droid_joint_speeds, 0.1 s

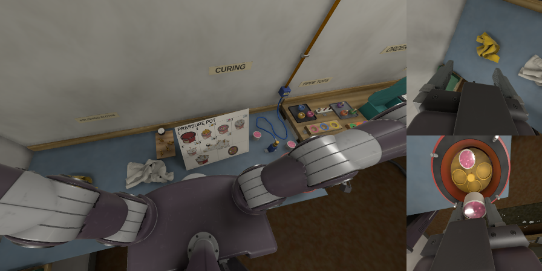R joints 85 37 18 104 2 22 -85, 97 -562 174, 1 1 -100, -2 -100 -1, 48. L joints 65 14 -6 132 0 10 -50, 230 560 378, 21 46 -86, 30 -87 -39, 94. Torso joints 823. Base. Camera 5 -14 882, 49 -10 -87, -20 -98 0

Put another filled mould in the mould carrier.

[0.02, 0.11, 0.05, -0.06, -0.02, -0.09, -0.04, 0.59, 0.01, 0.00, 0.00, 0.00, 0.02, 0.00, -0.02, 0.00, 0.000, 0.000, 0.000, 0.00]
